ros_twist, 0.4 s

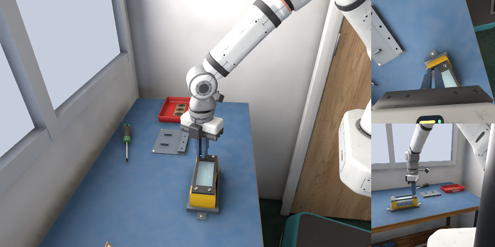R 547 290 883, 0 0 -100, -99 11 0, 7. Camera 318 852 1371, 38 -76 -54, -90 -43 -3

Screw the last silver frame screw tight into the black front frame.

twist: {linear: {x: 0.000, y: 0.000, z: 0.000}, angular: {x: -0.02, y: 0.00, z: -0.63}}
gripper: {position: 0.022}
